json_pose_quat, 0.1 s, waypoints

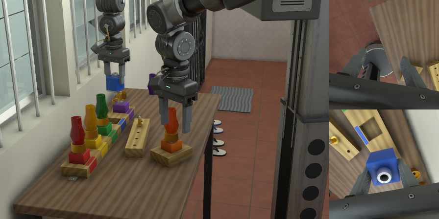R 544 -209 971, 0 0 -100, 80 -60 0, 49. L 409 369 1031, 0 0 -100, 60 -80 0, 67. Base. Camera 579 1465 1511, -12 -92 -37, -99 13 -1
{"right": {"position": [0.544, -0.209, 0.971], "rotation": [0.000, 0.895, 0.447, 0.001], "gripper": 0.049}, "left": {"position": [0.409, 0.369, 1.031], "rotation": [0.002, -0.949, -0.316, 0.001], "gripper": 0.067}, "base": [0.000, 0.000, 0.000]}

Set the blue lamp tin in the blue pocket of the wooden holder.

{"right": {"position": [0.562, -0.150, 0.911], "rotation": [0.000, 0.839, 0.544, 0.005], "gripper": 0.040}, "left": {"position": [0.409, 0.369, 1.030], "rotation": [0.002, -0.948, -0.318, 0.001]}, "base": [0.000, 0.000, 0.001]}
